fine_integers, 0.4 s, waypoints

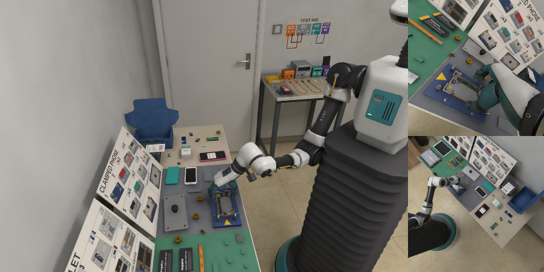R 524 -283 66, 0 1 -100, 87 -50 0, 63, tips 15 7 125, 24 86 125, 6 86 125, -10 41 63, -22 39 59. Base. Camera 979 297 839, -46 -71 -54, -82 57 -4
52397,-28291,6613,-27127,-15734,-74,6348,1479,741,12455,2397,8590,12536,647,8588,12535,-1031,4081,6339,-2197,3924,5898,0,0,0

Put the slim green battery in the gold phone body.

52450,-28296,7538,-27120,-15733,-36,6360,1463,773,12455,2393,8608,12535,643,8606,12537,-1028,3977,6568,-2166,3920,5931,1,0,1
